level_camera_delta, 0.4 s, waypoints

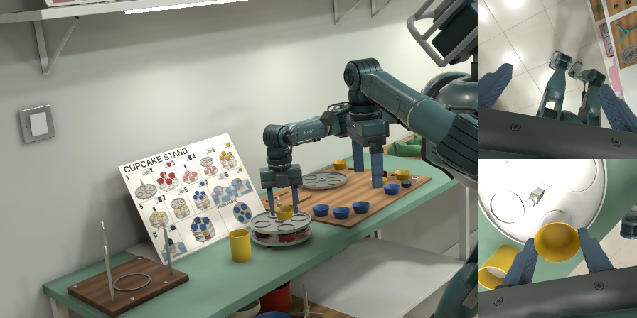R 66 582 1601, 1 100 0, 100 -1 1, 52. L 231 387 1231, 0 100 0, -12 0 99, 110. Base. Camera 689, -3 26 97, 99 10 0

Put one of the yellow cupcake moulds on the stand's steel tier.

R501526501500501500493 L500500500500502500500 B499500500
